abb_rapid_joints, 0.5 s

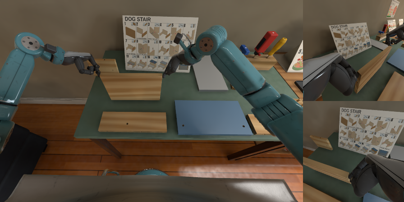R joints 58 24 -45 95 58 -84 67, 524 -50 983, -32 56 -77, 92 -2 -39, 0, tips 21 44 80, 17 48 124, 6 44 75. L joints 45 41 -20 85 84 -81 12, 524 240 984, -32 -56 -77, -93 35 14, 0, tips 21 -44 80, 17 -48 124, 6 -44 74. Torso joints 324. Base. Camera 134 1 1367, 56 1 -83, 2 -100 0
T_ROB_R: MoveAbsJ [58.2,24.4,-44.8,94.9,57.9,-83.6,67.3], vmax, fine, tool0;
T_ROB_R: g_MoveTo 0.0;
T_ROB_R: Set_thumb [20.8,44.3,80.5];
T_ROB_R: Set_index [17.2,47.7,124.4];
T_ROB_R: Set_middle [5.7,43.9,74.7];
T_ROB_L: MoveAbsJ [44.8,41.3,-19.8,85.2,83.9,-80.9,11.8], vmax, fine, tool0;
T_ROB_L: g_MoveTo 0.0;
T_ROB_L: Set_thumb [21.2,-44.4,80.1];
T_ROB_L: Set_index [17.2,-47.6,124.4];
T_ROB_L: Set_middle [6.0,-43.8,74.4];
Set_torso [323.9];
Set_base [0.0,0.0,0.0];

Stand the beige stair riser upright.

T_ROB_R: MoveAbsJ [57.4,24.0,-45.1,94.7,57.6,-82.2,67.1], vmax, fine, tool0;
T_ROB_R: Set_thumb [20.9,44.1,80.2];
T_ROB_R: Set_index [18.2,44.7,123.3];
T_ROB_R: Set_middle [5.7,43.9,74.6];
T_ROB_L: MoveAbsJ [44.0,40.7,-20.0,85.3,83.8,-79.9,11.7], vmax, fine, tool0;
T_ROB_L: Set_thumb [21.2,-44.5,79.9];
T_ROB_L: Set_index [16.1,-54.5,126.7];
T_ROB_L: Set_middle [6.2,-43.8,74.6];
Set_base [0.1,0.1,0.0];
